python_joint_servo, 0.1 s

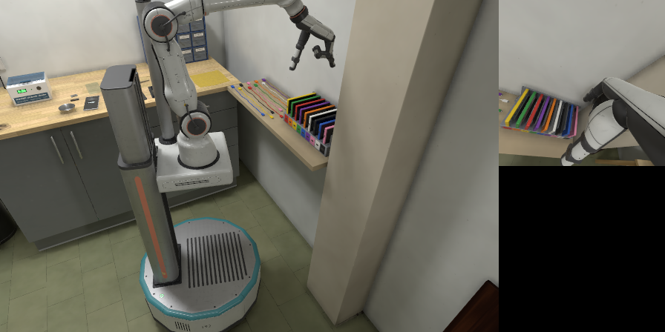R joints -7 -17 104 -23 65 -9, 535 64 1257, 0 0 -100, 100 0 0, 97, tips 21 -16 175, 22 143 178, 8 61 108, -14 57 95, -30 54 88. Torso joints 522. Base. Camera 76 -1106 1728, 14 78 -61, 98 -18 -1
arm.servo_j([-0.122, -0.293, 1.823, -0.399, 1.138, -0.161])
arm.gripper.move(0.097)
arm.move_thumb(0.021, -0.016, 0.175)
arm.move_index(0.022, 0.143, 0.178)
arm.move_middle(0.008, 0.061, 0.108)
arm.move_ring(-0.014, 0.057, 0.095)
arm.move_little(-0.030, 0.054, 0.088)
torso.move(0.522)
base.move(0.000, 0.000, 0.000)

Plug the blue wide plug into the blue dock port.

arm.servo_j([-0.122, -0.294, 1.820, -0.400, 1.143, -0.164])
arm.gripper.move(0.085)
arm.move_thumb(0.021, -0.005, 0.176)
arm.move_index(0.022, 0.133, 0.178)
arm.move_middle(0.009, 0.062, 0.106)
arm.move_ring(-0.014, 0.058, 0.094)
arm.move_little(-0.030, 0.056, 0.084)
